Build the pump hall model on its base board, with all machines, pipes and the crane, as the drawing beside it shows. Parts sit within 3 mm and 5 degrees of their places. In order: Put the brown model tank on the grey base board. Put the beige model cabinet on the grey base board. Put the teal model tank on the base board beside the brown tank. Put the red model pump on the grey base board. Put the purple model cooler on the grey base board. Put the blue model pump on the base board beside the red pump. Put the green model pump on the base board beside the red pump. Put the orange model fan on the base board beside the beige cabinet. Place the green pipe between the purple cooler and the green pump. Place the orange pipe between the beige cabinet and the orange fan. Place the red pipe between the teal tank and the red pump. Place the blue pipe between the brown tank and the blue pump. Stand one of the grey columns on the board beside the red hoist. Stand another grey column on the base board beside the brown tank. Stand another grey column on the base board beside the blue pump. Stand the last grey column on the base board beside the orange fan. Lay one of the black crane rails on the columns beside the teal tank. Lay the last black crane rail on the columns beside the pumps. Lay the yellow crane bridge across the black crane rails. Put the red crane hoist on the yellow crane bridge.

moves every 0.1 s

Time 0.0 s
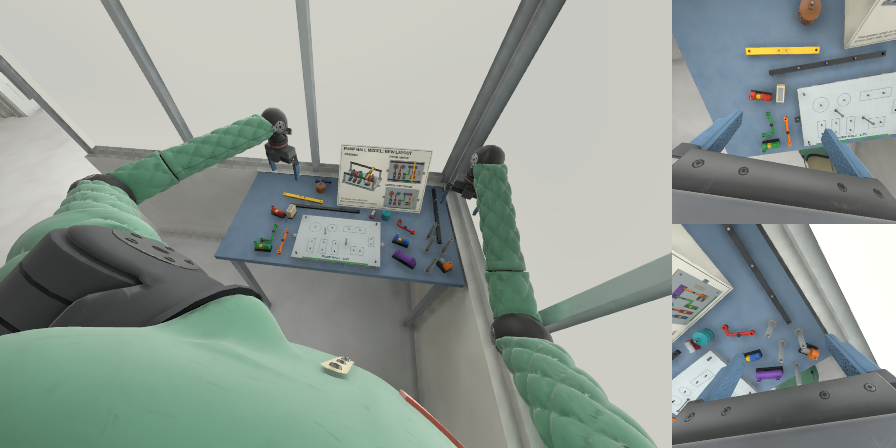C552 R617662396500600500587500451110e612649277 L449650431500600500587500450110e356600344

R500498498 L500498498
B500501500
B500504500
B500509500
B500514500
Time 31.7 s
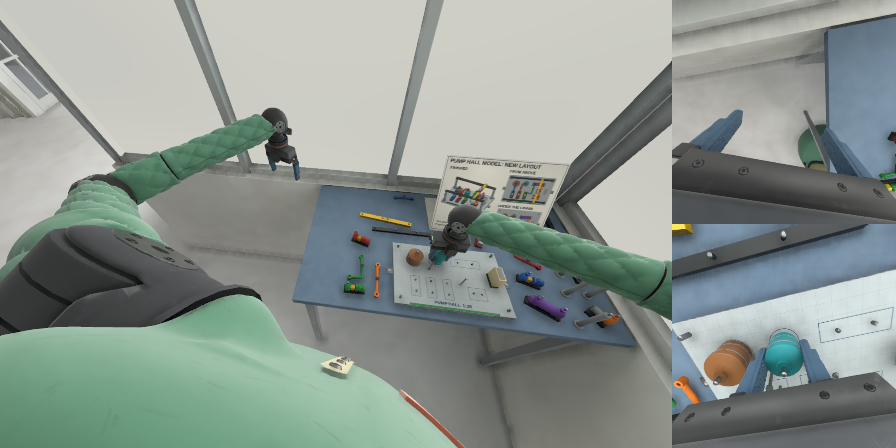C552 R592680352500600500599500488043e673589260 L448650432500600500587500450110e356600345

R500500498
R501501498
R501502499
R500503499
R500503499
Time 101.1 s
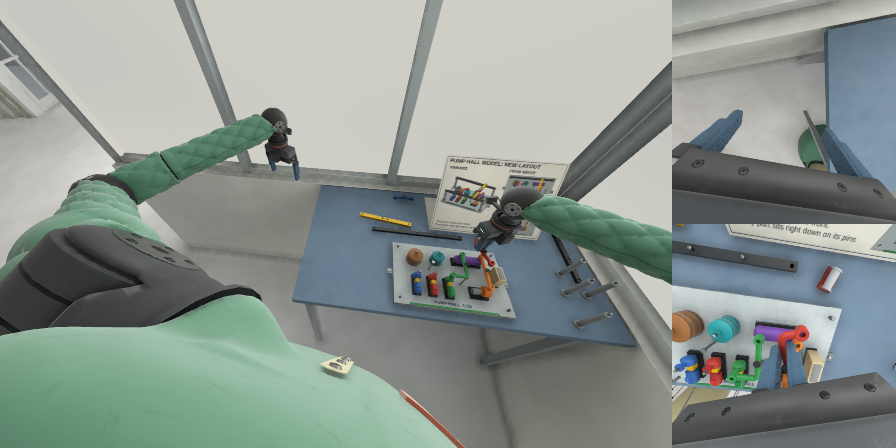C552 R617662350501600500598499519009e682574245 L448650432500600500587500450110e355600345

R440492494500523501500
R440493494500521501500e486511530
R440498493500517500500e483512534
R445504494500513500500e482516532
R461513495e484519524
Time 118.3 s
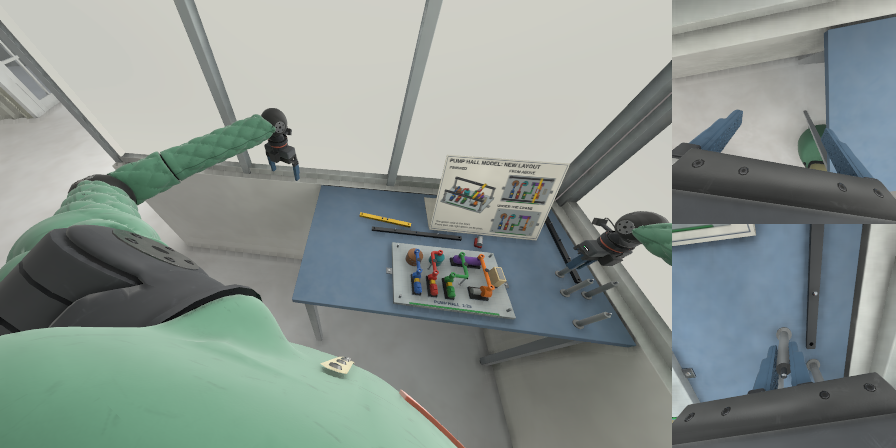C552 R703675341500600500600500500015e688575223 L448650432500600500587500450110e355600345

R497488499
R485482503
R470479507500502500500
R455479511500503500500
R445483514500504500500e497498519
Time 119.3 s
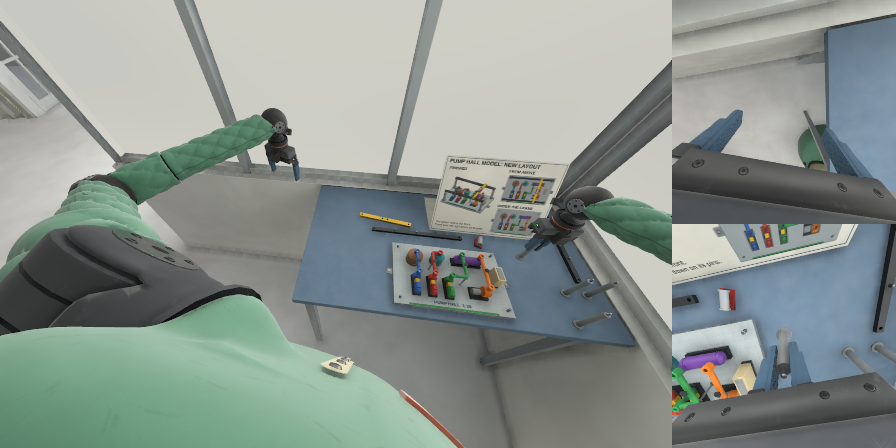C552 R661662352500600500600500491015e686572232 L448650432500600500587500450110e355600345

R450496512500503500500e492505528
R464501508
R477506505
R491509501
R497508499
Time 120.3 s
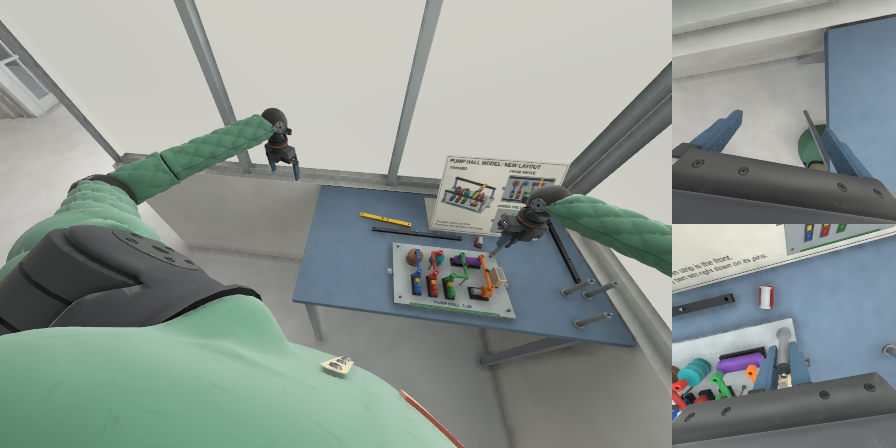C552 R644666356500600500599500488015e684575241 L448650432500600500587500450110e355600345

R501499499
hold
hold
hold
R500500499501500500500
R500502499
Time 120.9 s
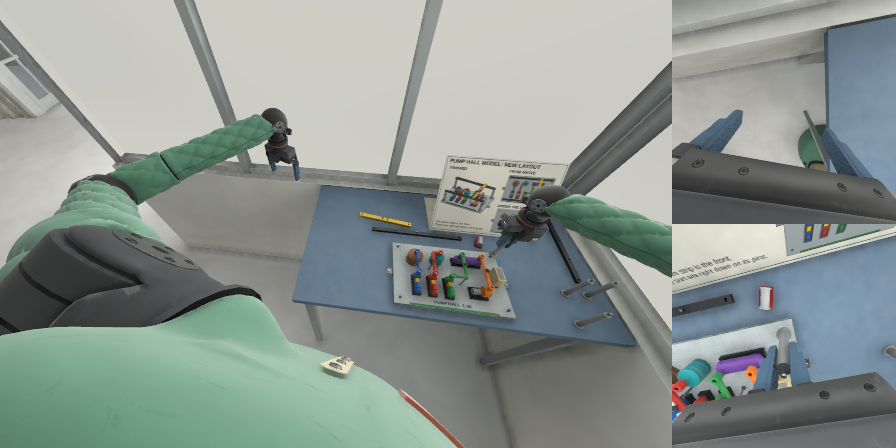C552 R644666356500600501599500488015e684575240 L448650432500600500587500450110e355600345

R500503498
R501503499
R501504499
R500504499
R500503498
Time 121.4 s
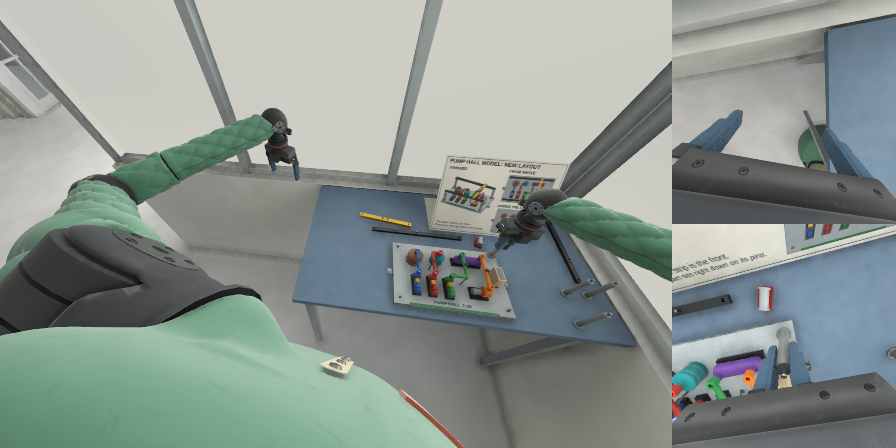C552 R644669356500600501599500488015e683576241 L448650432500600500587500450110e355600345

R500503499
R501503499
R500503498
R501503498
R500503498
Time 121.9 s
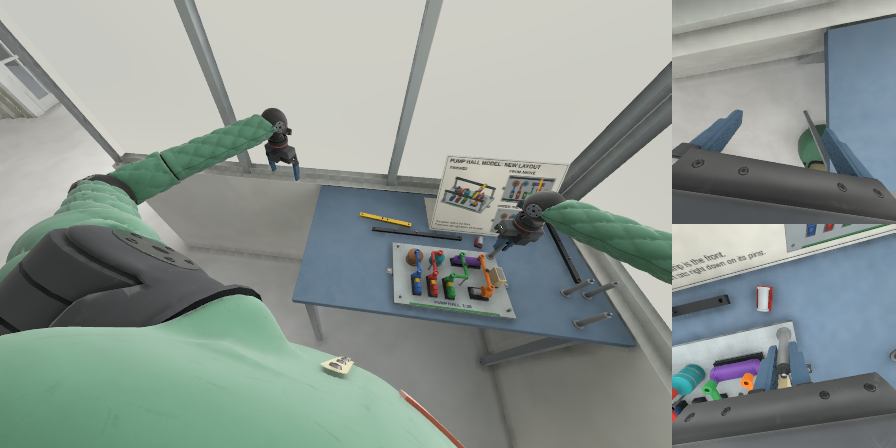C552 R645671356500600501599500488015e683577241 L448650432500600500587500450110e355600345

hold
hold
hold
R501500499500500501514
R501500499500500501511
hold
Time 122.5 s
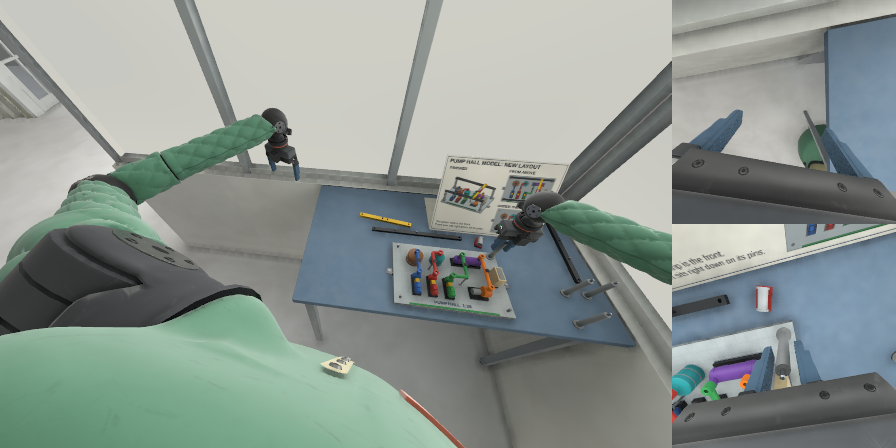C552 R645672356500600501599501488026e683578241 L448650432500600500587500450110e355600345

hold
R500492498
R500482498
R503466498e502486502
R507450496e505477496
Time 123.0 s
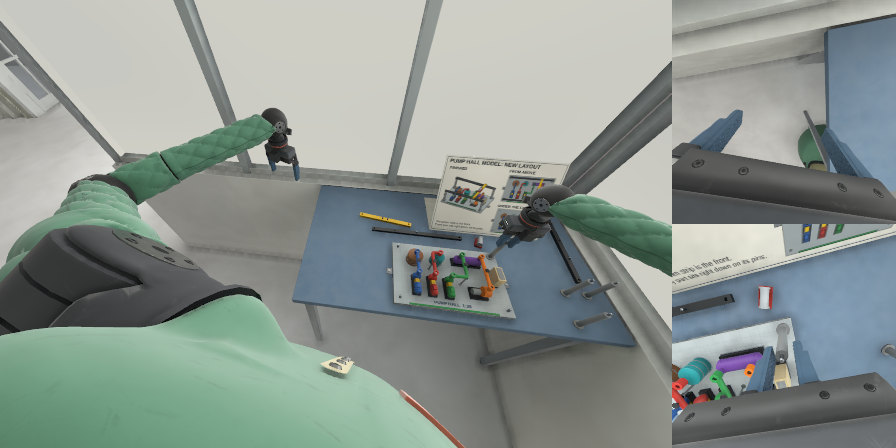C552 R645662356500600501599500488026e684575239 L448650432500600500587500450110e355600345

R519445490500499500500
R536455480
R550474473500498500505
R559492469500497500500e507494468
R561505468499496500504e505498471
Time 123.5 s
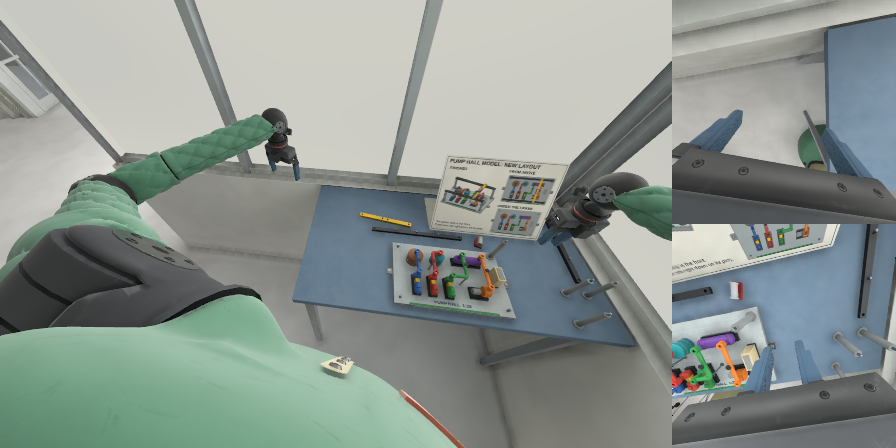C552 R667648345500600501600500492031e689566224 L448650432500600500587500450110e355600345

R561509468499496500500e504499472
R561511468500496500500e503501474
R560511468500496500500e502501478
R558510468500497500500
R558510468500497500500
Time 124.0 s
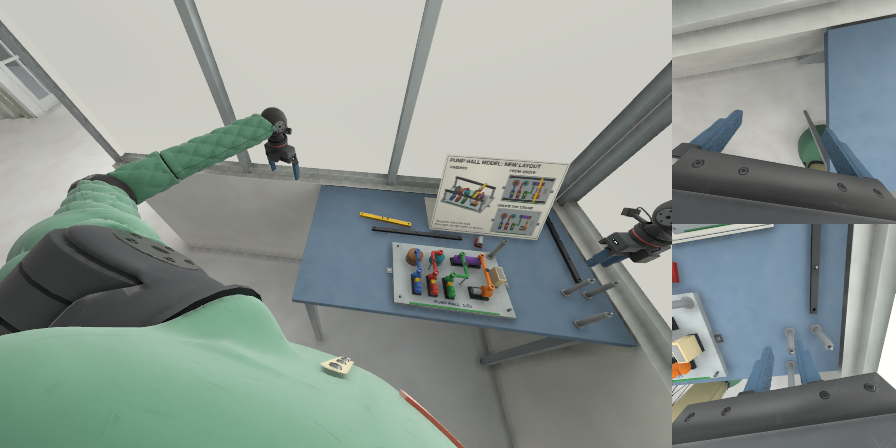C552 R698653330499600500600501498030e691564208 L448650432500600500587500450110e355600345

R551509472
R539507480500499499500
R526506486
R512506493
R504505496e500501510
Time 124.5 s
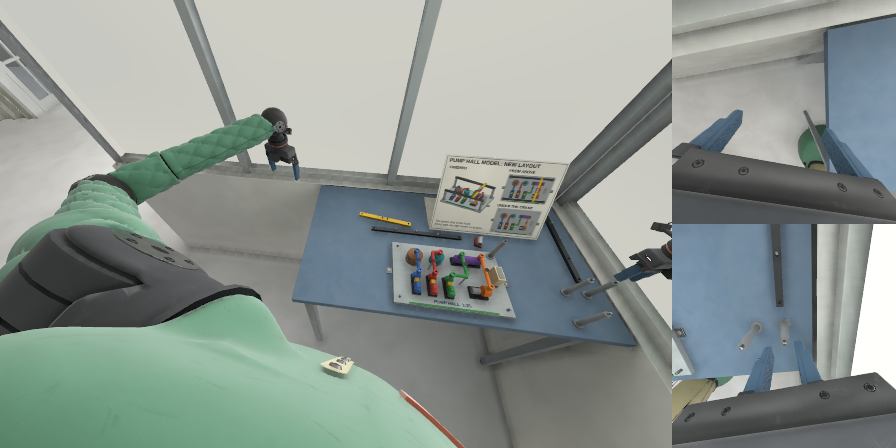C552 R713658322499600500600501500030e690566202 L448650432500600500587500450110e355600345

R501503498
R500501499
hold
hold
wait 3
R499499500
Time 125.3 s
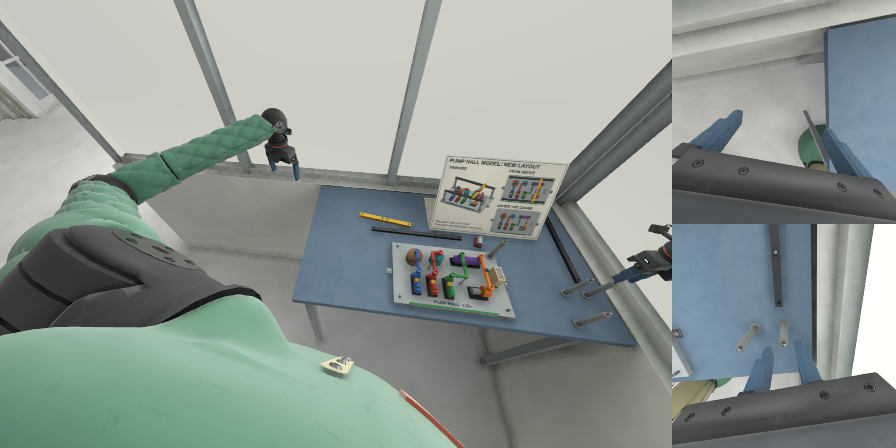C552 R714659322500600500600500500030e690566202 L448650432500600500587500450110e355600345

hold
hold
hold
R499509498
R498521497
R499531498
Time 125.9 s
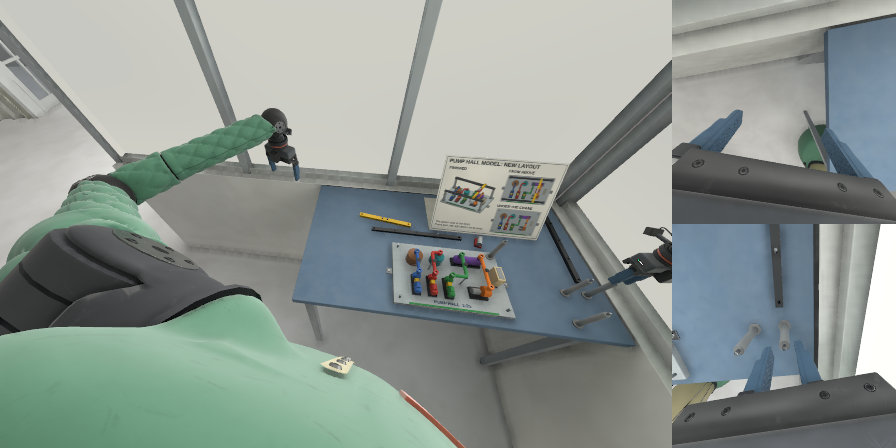C552 R713663322500600500600500500030e690568203 L448650432500600500587500450110e355600345

R500532499
R499525499
R500513499
R499505499
R499502499500500500478
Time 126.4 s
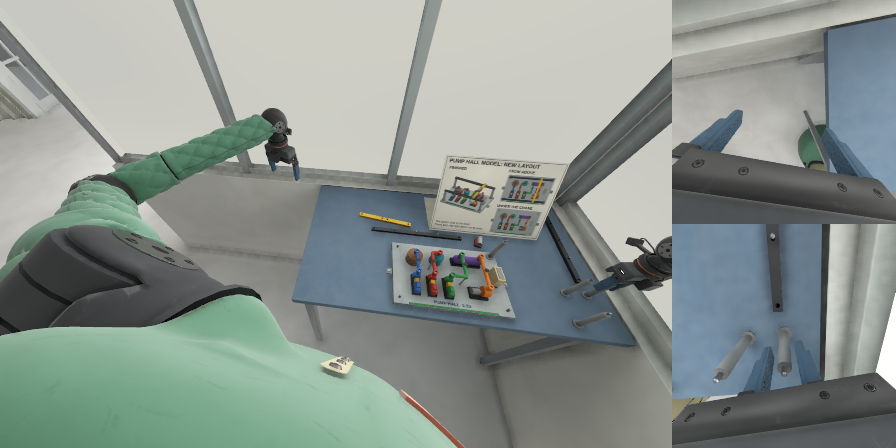C552 R713675322500600500600500500030e689573205 L448650432500600500587500450110e355600345

R499501499
hold
hold
R500498499
R500493499
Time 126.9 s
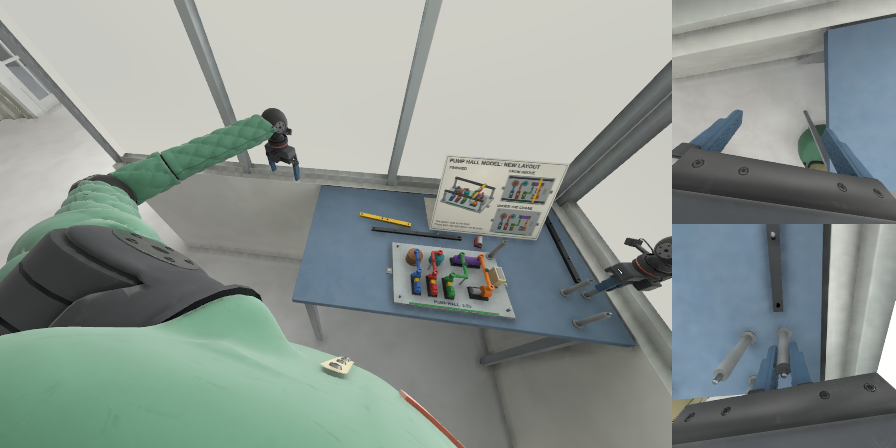C552 R713675322500600500600500500015e689573206 L448650432500600500587500450110e355600345

R499485501e500495505
R494471508e501490510
R487462519
R477467535
R467477548
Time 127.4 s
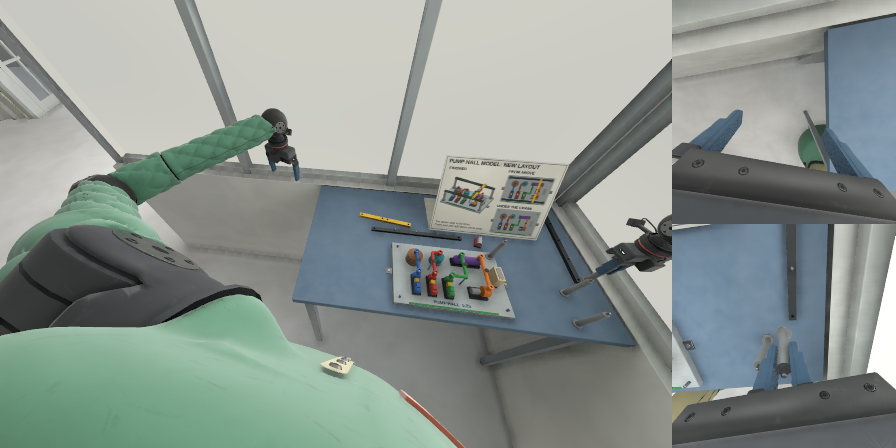C552 R706661333499600500600501500015e690569210 L448650432500600500587500450110e355600346

R461489554500501500500e494504555
R458495555e492504557
R456498550500502499500e489507555
R452498548e487507553
R450497544501501500500e486507551
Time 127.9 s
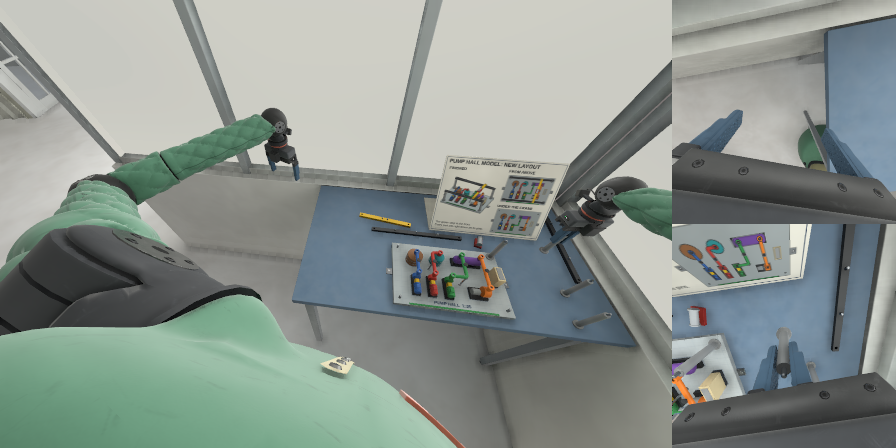C552 R683659359500600500600500498015e686570234 L448650432500600500587500450110e355599345

R447499542501501501500e484508551
R444498539501502500500e482509550
R442498535500502500500e481508548
R440499529500502500500e481508544
R439499525e481507540
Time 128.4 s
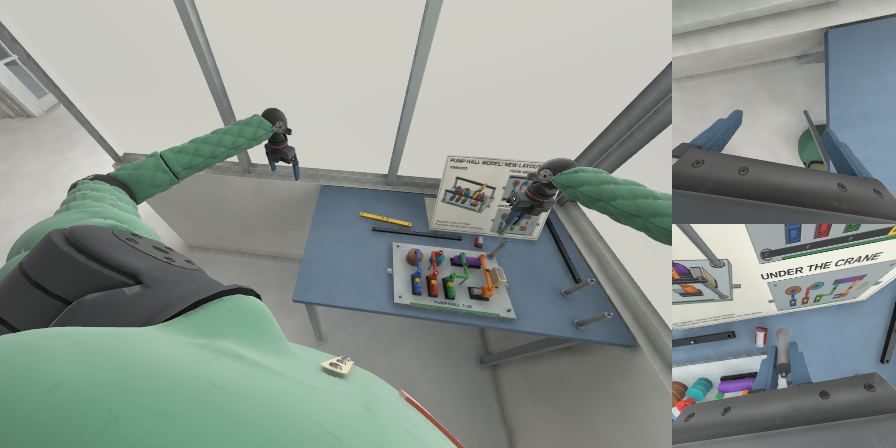C552 R653659378500600500600500494015e679572255 L448650432500600500587500450110e355600344

R436498519501502500500e481507538
R435498513e481508535
R434498508500502501500e481507533
R432498504500502501500
R432499499
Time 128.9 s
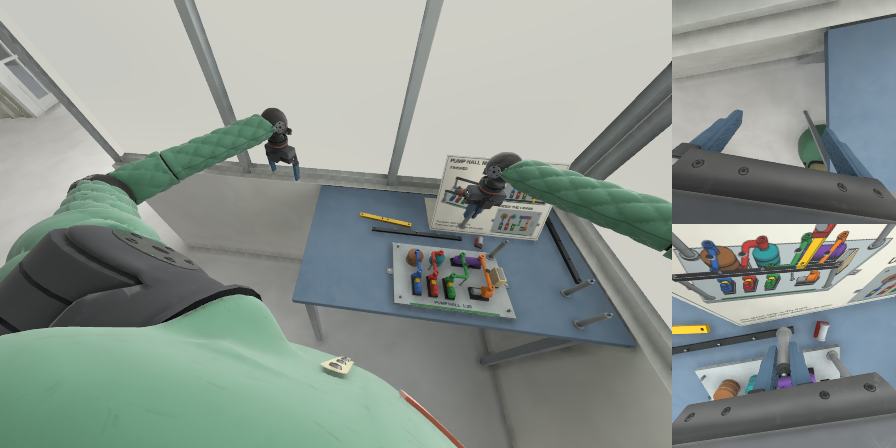C552 R619659383500600500600500491015e671574269 L448650431500600500587500450110e355600344

R433499494500501500500
R433499489500502500500e482508525
R434499485e481506526
R435498482500501501500e482507523
R434499478e481509523
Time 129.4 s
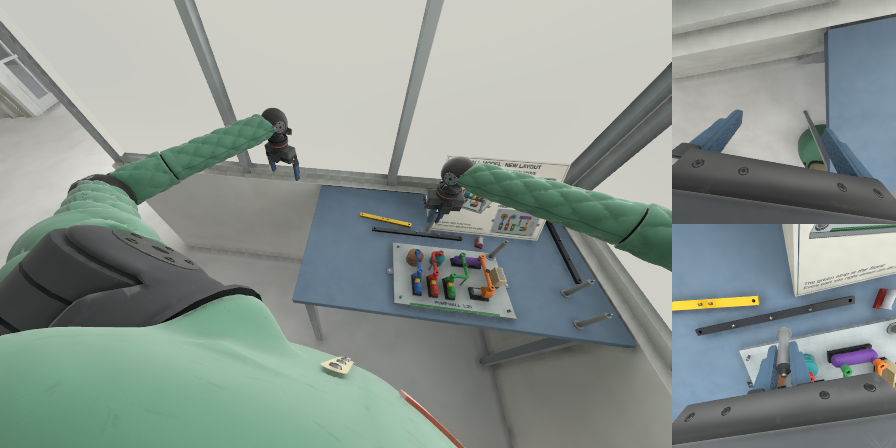C552 R584659377500600500599500488015e664577279 L448650431500600500587500450110e356600344

R439500476e481510522
R441502475e480513521
R456505480500501500500e483512517
R469508484
R485510491
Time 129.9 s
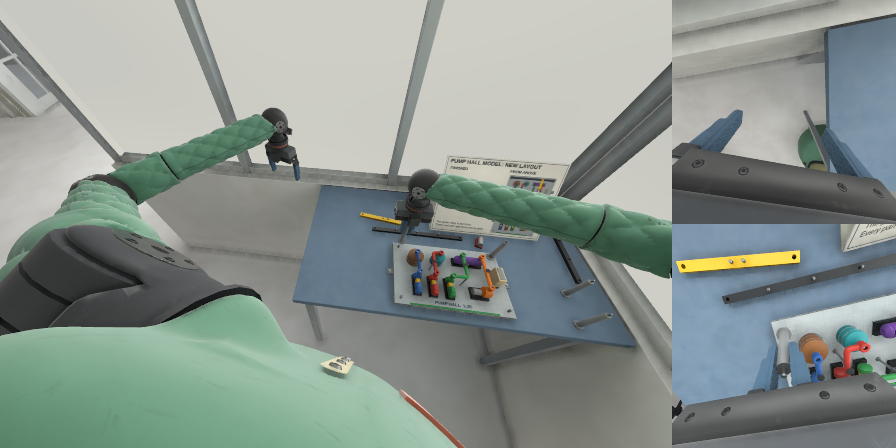C552 R561662367500600500599500488015e657581287 L449650431500600500587500450110e356600344

R495510496
R500507498
R501504499
R501501499
hold
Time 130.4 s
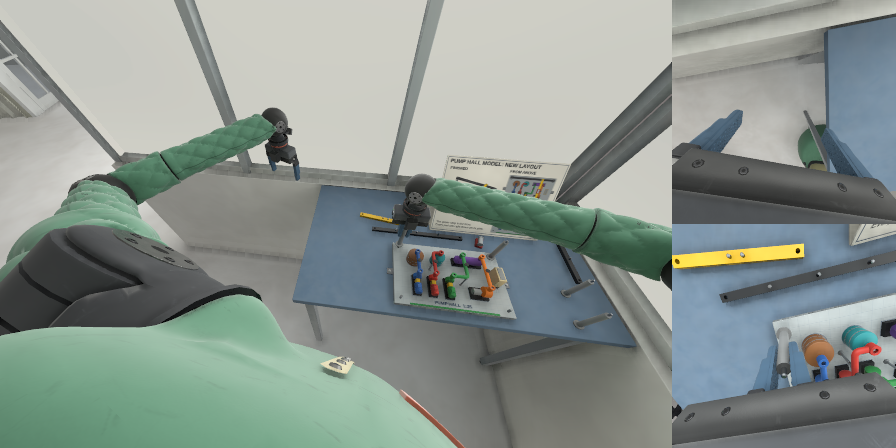C552 R560665366500600500599500488015e656583287 L449650431500600500587500450110e356600344

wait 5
R501498498
hold
hold
hold
R501500499
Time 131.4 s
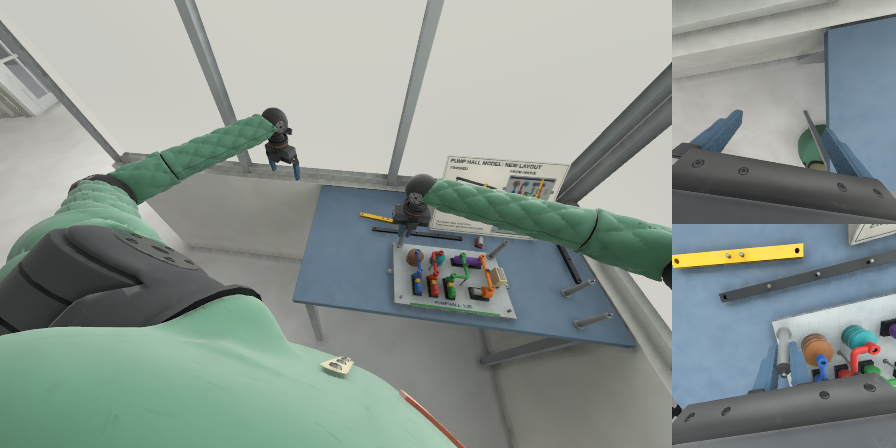C552 R561665366500600500599500488015e656583287 L449650431500600500587500450110e356600344

R501501500
R501502500
R500502499
R500503498
R500503498
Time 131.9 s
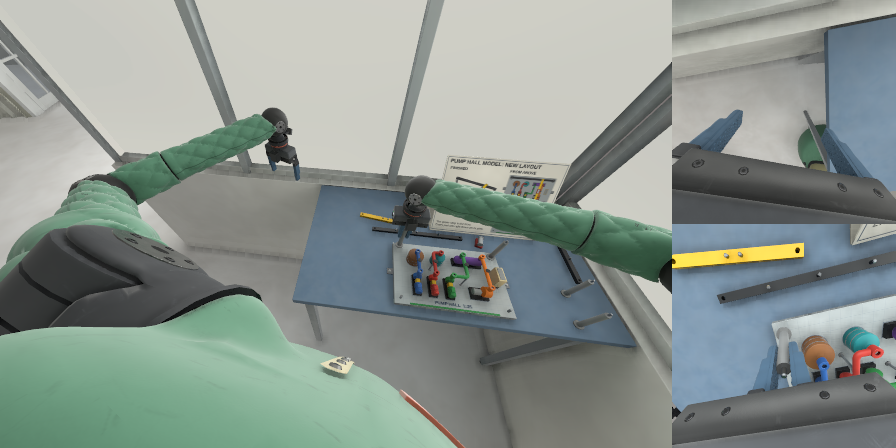C552 R561667367500600500599500488015e656584287 L449650431500600500587500450110e356600344

R500504499
R500504499
R500503498
R501503498
R501503499
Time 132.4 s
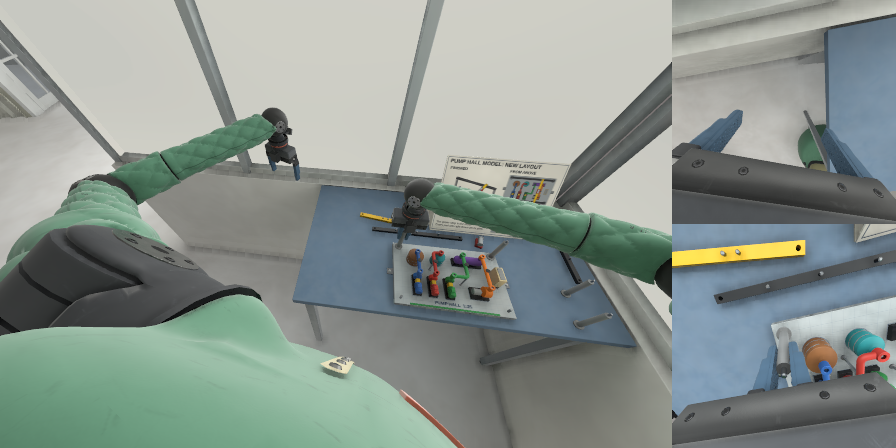C552 R561670367500600500599500488015e656586287 L449650431500600500587500450110e356600344

R500503499
R500502499
hold
hold
R500500498500500500514
R500500498500500500511
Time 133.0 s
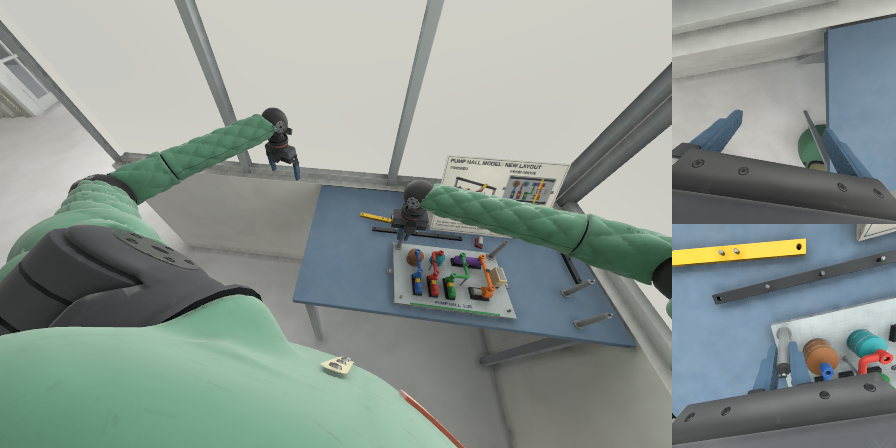C552 R561671367500600500599500488015e655587287 L449650431500600500587500450110e356600345

hold
R501499499
R501492499
R500483499e500490504
R502468498
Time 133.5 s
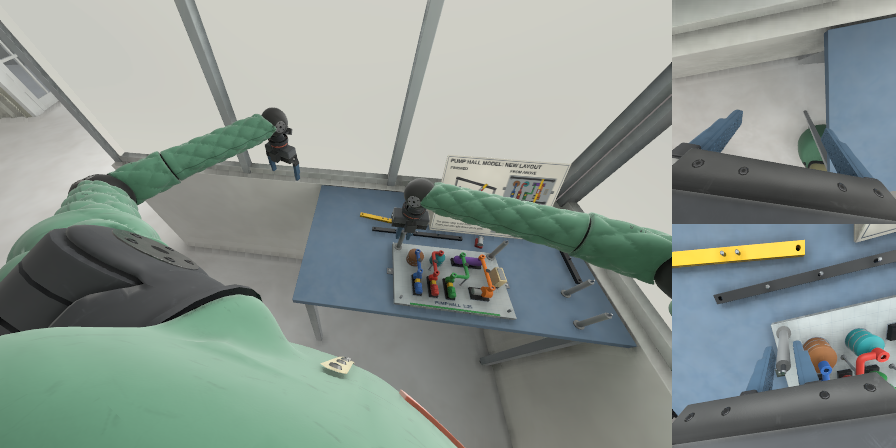C552 R561668366500600500599500488026e656585287 L449650431500600500587500450110e356600344

R505452497
R519453492
R540469486500499500500e524482475
R557487481e530487463
R562497478500498501500e529494458
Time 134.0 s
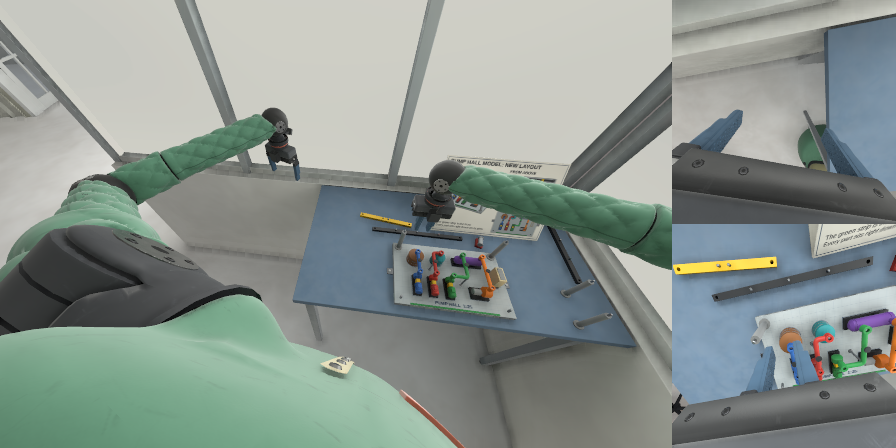C552 R576651362500600500599500489026e667574276 L449650431500600500587500450110e356600344

R563501478500498500504e527495457
R562501478499498500500e524495458
R561501479499498500500e521495459
R563502479500498500500e520497456
R561501479e516496460
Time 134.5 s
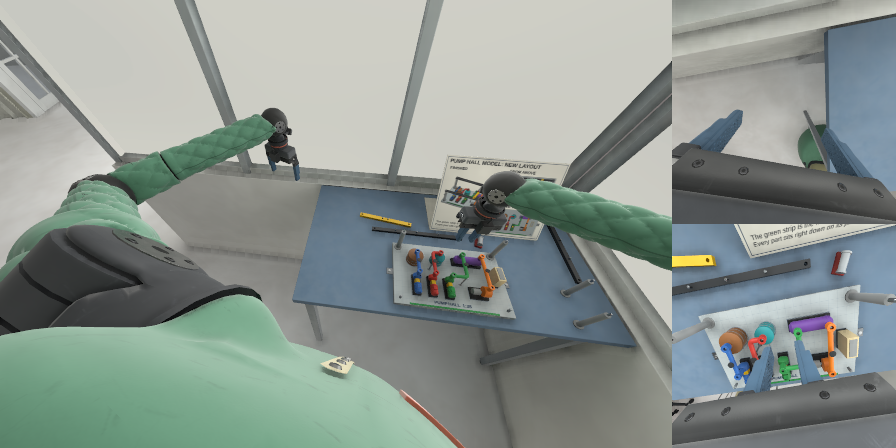C552 R607653352499600500600501492030e681571251 L448650432500600500587500450110e355600345

R563502478500498499500e515496459
R563501478e513496460
R563502478500498500500e511495462
R564501479500498500500e509495464
R562501479500498500500e507496467
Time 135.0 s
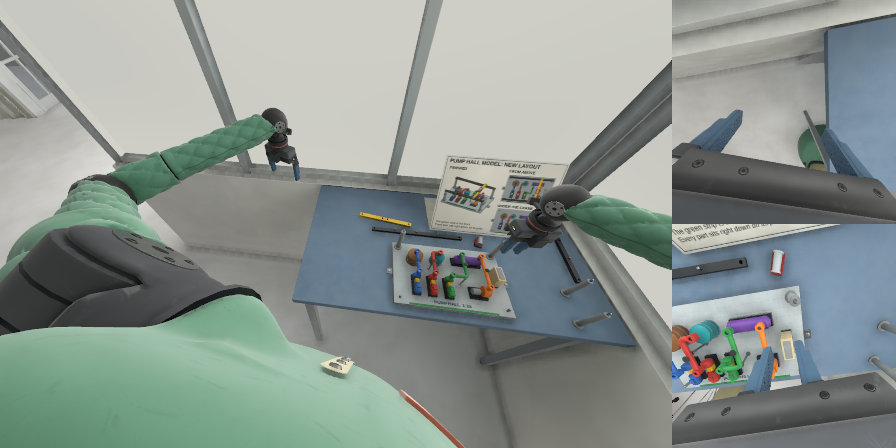C552 R640654342500600500600500496030e688567229 L448650432500600500587500450110e355600345

R563502478500498500500e506497467
R562502478e504498472
R563502478500498499500e503499474
R563501478e502499478
R560502479500499500500e501500483
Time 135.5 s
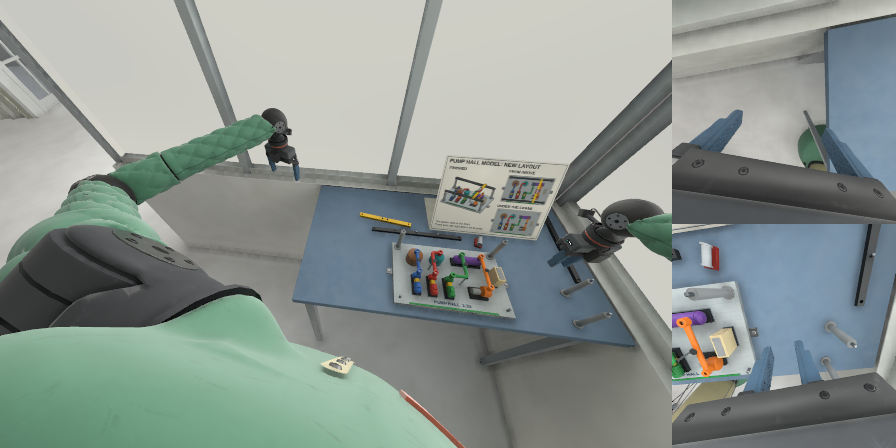C552 R672655332500600500600500499030e690565211 L448650432500600500587500450110e355600345

R560501480500499500500e501498484
R550502482
R539501486
R524501491
R512503495
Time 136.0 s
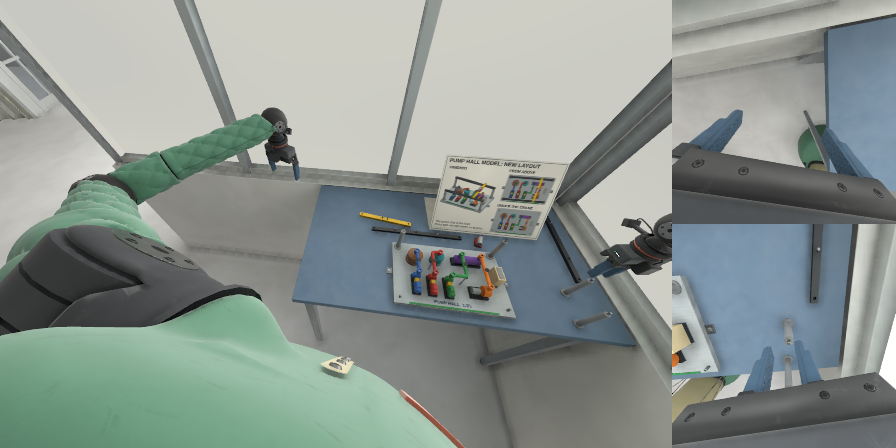C552 R695656324499600500600501500030e691564203 L448650432500600500587500450110e355600345

R505505498
R501504499
R500502499
hold
hold
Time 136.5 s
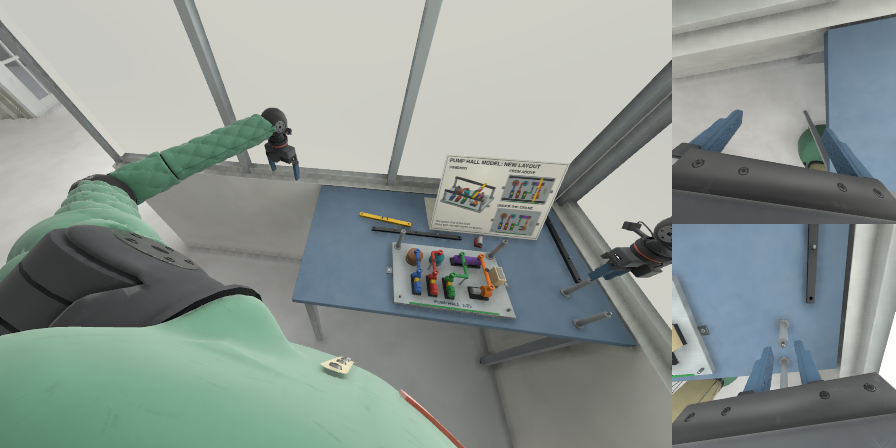C552 R697659324500600500600500500030e691565203 L448650432500600500587500450110e355600345

hold
hold
hold
R498499500
hold
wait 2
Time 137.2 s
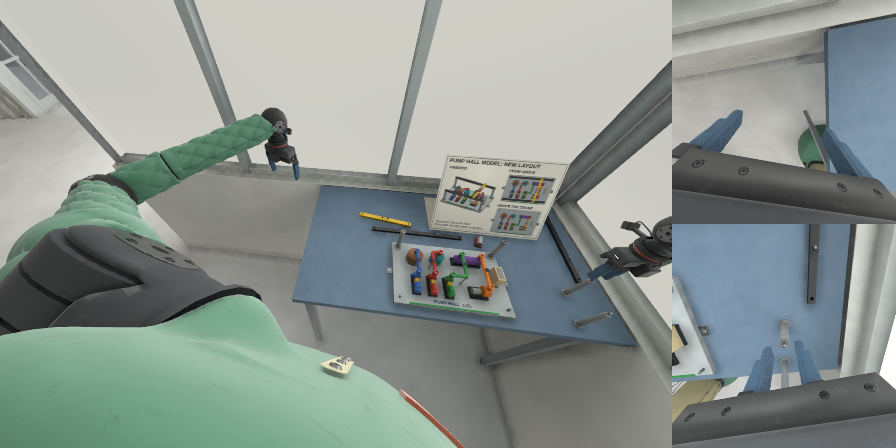C552 R696659324500600500600500500030e691565203 L448650432500600500587500450110e355600345

R499510498
R498522497501500500500
R499531498e498512512
R500531498e498512514
R500525499e498511513
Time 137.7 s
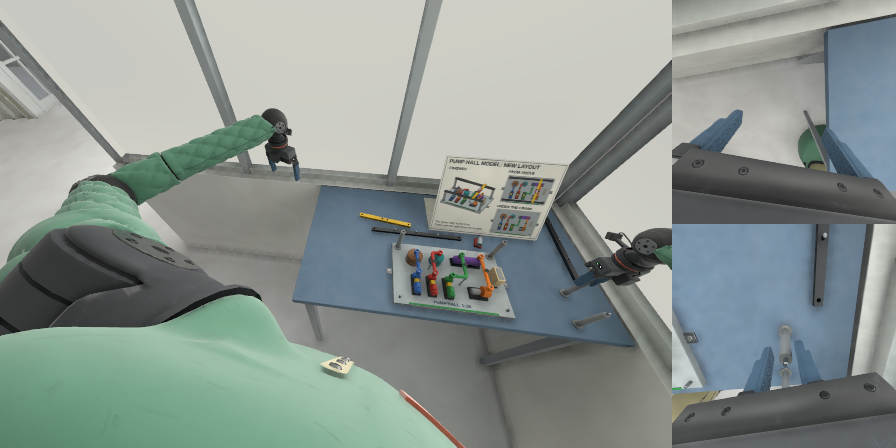C552 R696672324500600500600500500030e690569205 L448651432500600500587500450110e355600345

R500515498e499508511
R500506499
R500502499500500499477
hold
hold
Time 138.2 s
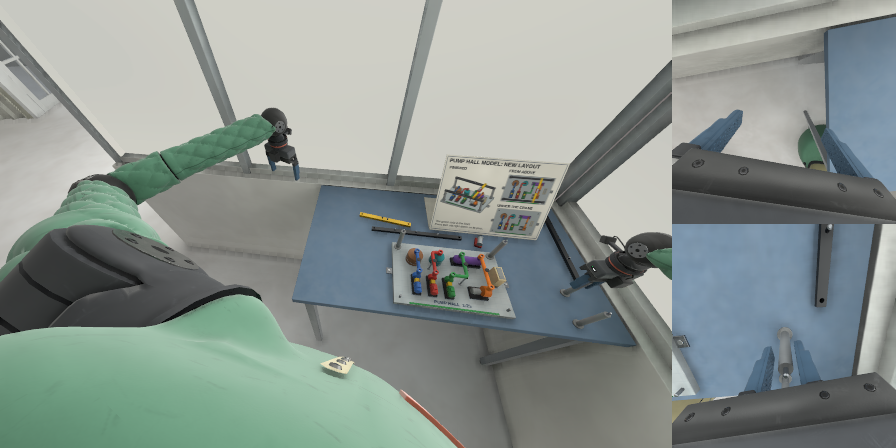C552 R696675324500600500600500500018e690571206 L448650432500600500587500450110e355600345

hold
hold
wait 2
R499493499
R496487497
R483480488
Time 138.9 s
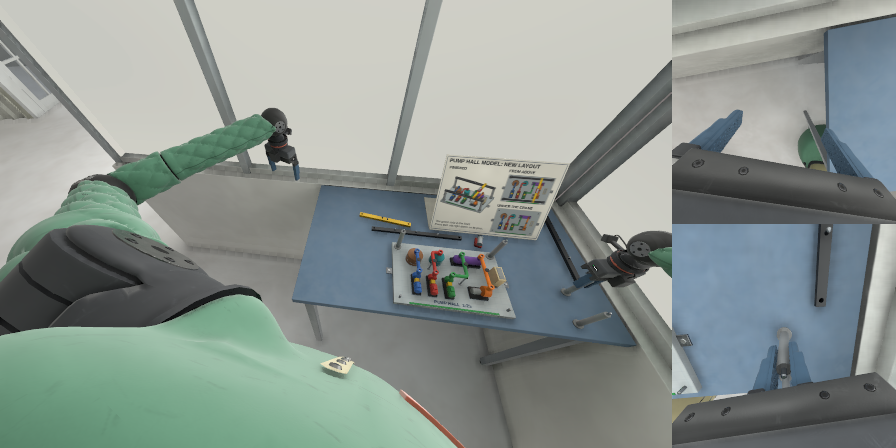C552 R695673324500600500600500500015e690570205 L448650432500600500587500450110e355600345

R467479478
R453482470500501500500
R445487468500502501500e500494478
R439491469e499497484
R437492472500501501500e499499489
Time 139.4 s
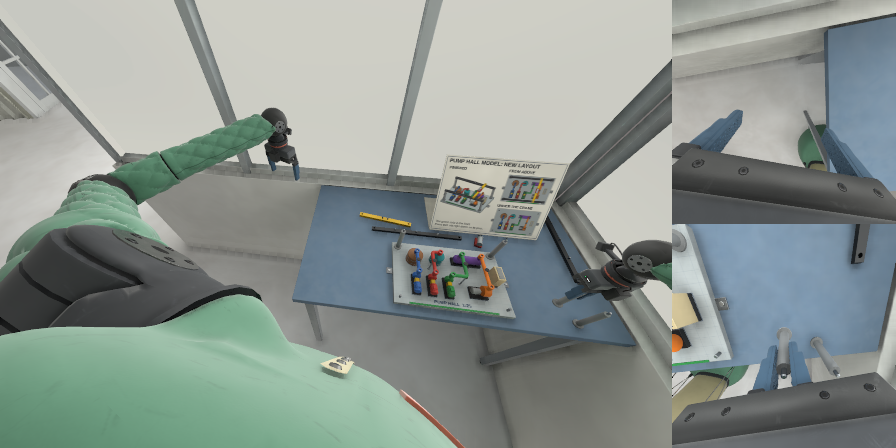C552 R672665310501600501600499498015e690566192 L448650432500600500587500450110e355600346

R436493475499502501500e499502496
R436493478e500503501
R434493482500502501500e500505508
R434493486500502501500e501506515
R433492490500502500500e501508525
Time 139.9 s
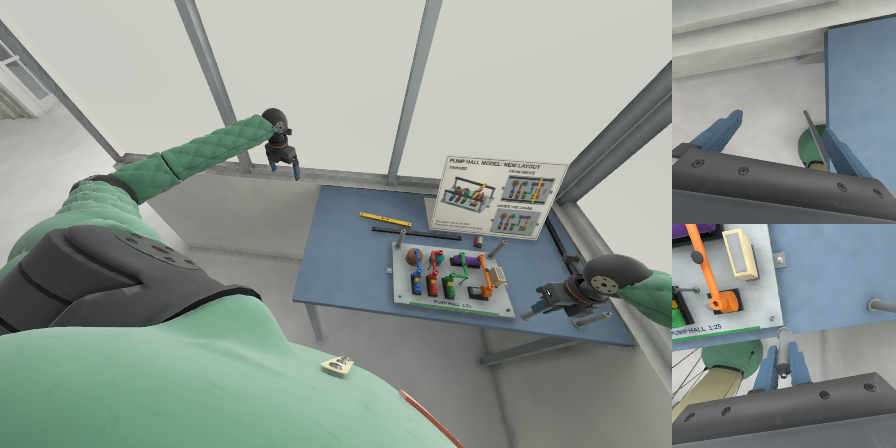C552 R639661300500600501600500495015e690567191 L448650432500600500587500450110e356600346

R432492494500502500500e501509534
R433492499500502501500
R434492503500502501500
R432492506500502501500
R433492510500502500500e492517566
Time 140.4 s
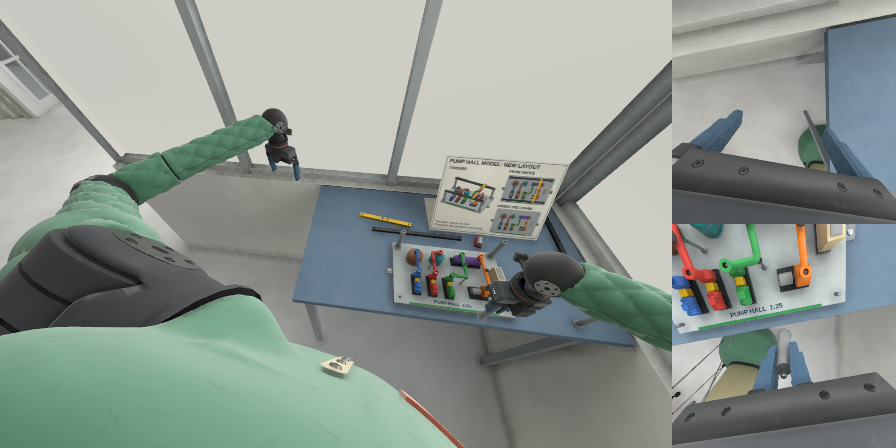C552 R604658300500600501600500491015e689574211 L448651432500600500587500450110e356600346

R434492514500502500500e487516573
R436492517e482516575
R437493520500501501500e477517575
R437495523500501501500e471519576
R442502525e467520570
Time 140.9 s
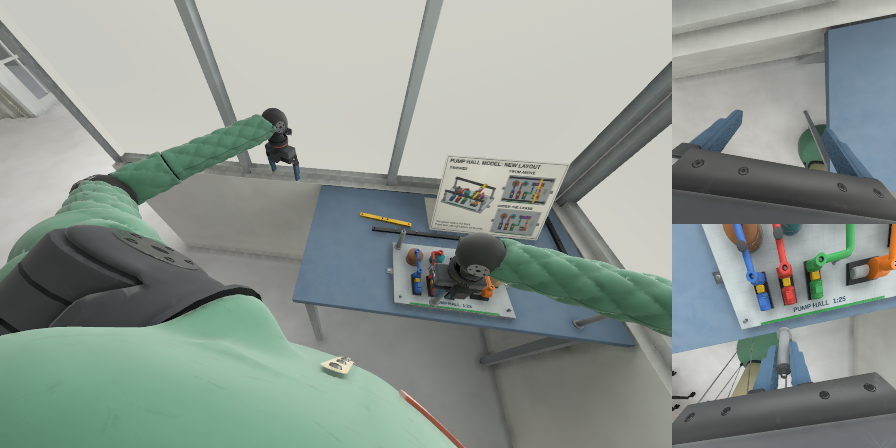C552 R571655309500600500599500488015e680582249 L448650432500600500587500450110e356600345

R446509525500501500500e465522564
R464518518
R483522508
R496520501
R500513498
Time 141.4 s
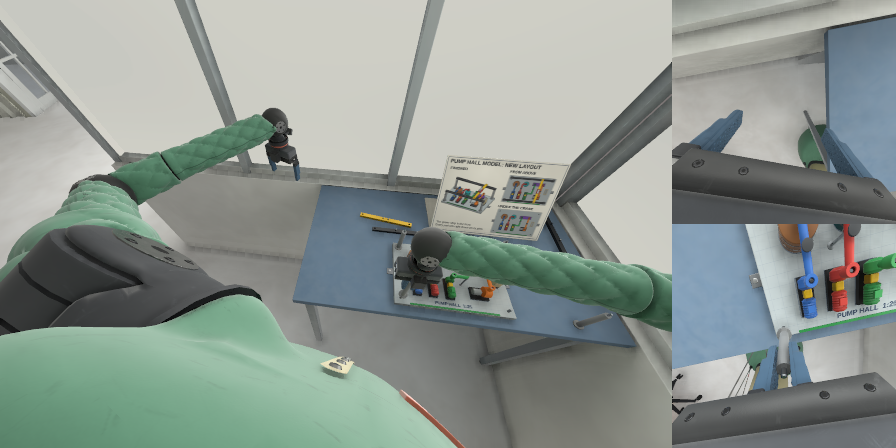C552 R555663317500600500599499487015e669592266 L449650431500600500587500450110e356600344

R501507499
R500505499
hold
hold
hold
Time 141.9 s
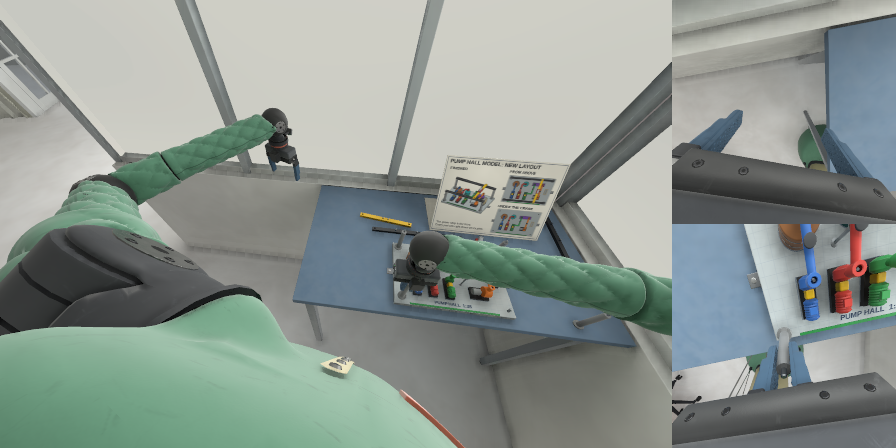C552 R554666317500600500599500487015e668594266 L449651432500600500587500450110e356600345

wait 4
R501499498
hold
hold
hold
R500499499
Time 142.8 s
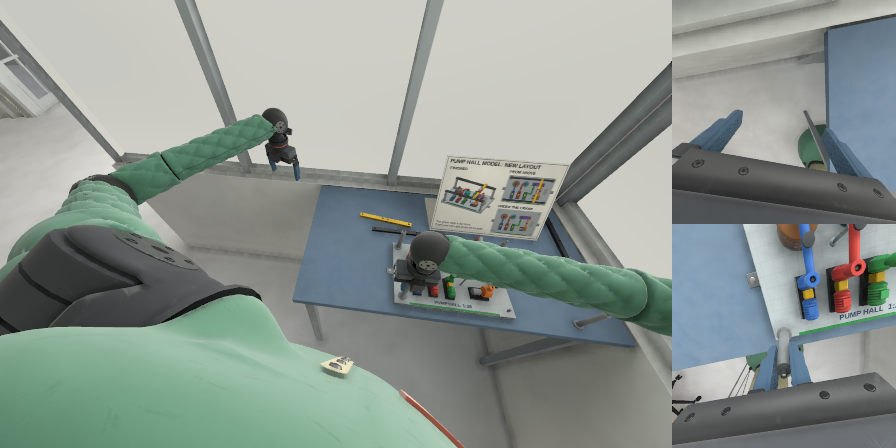C552 R555666317500600500599500488015e668594266 L449650432500600500587500450110e356600345

R500499500
R499500500500500501500
R500502500
R500504499
R500504498
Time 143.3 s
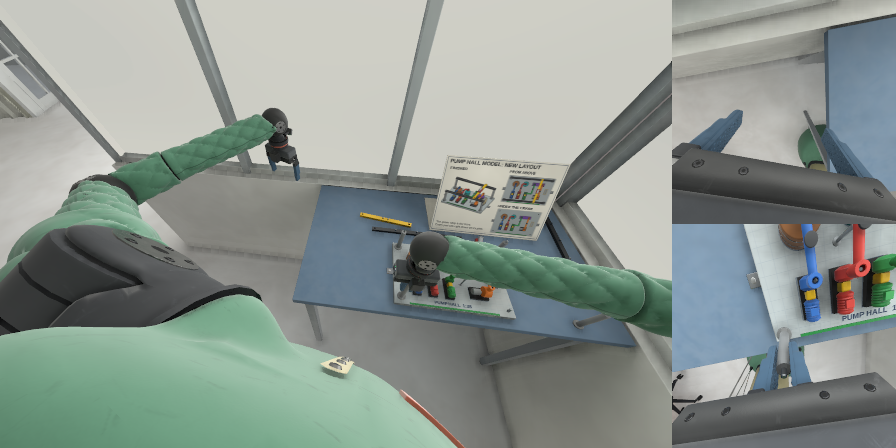C552 R554667317500600500599500488015e668594265 L449650432500600500587500450110e356600345

R500504498
R500504498
R500504499
R500503499
R501503498
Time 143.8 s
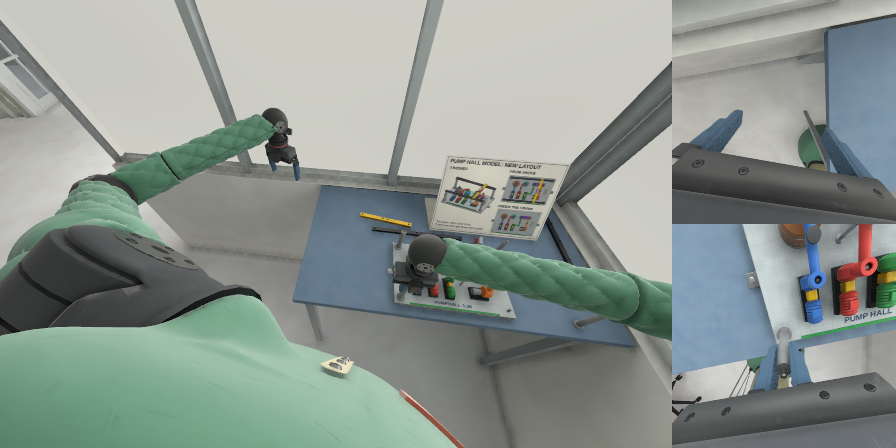C552 R554670317500600500599500488015e668596265 L449650432500600500587500450110e356600345

R501503498
R500503498
R500501498500500500500
hold
hold
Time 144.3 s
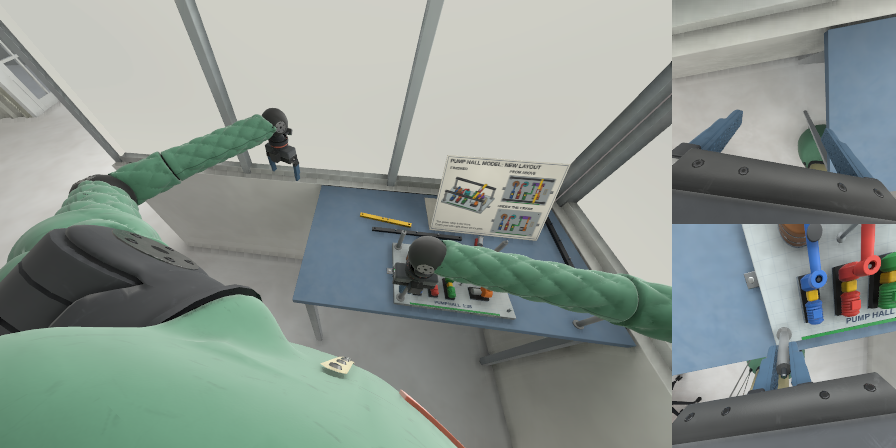C552 R555671317500600501599501488015e668597265 L449650432500600500587500450110e356600345

R500500499500500500514
R500500499500500500511
hold
hold
R500492498e499494505
